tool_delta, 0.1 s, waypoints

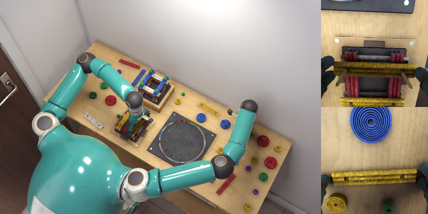R 342 1598 736, 0 100 1, 54 -1 84, 126, tips 0 -75 145, 12 72 147, -12 73 146. L -135 1544 746, 0 100 0, -55 0 -84, 115, tips 0 67 146, 12 -65 147, -12 -65 147. Base. Camera 1612, -2 88 48, 100 2 0

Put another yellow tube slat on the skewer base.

R499500502500500501500t500501500i500500500m500499500 L500500514501500498486t500492502i500506501m500507501 B500500500
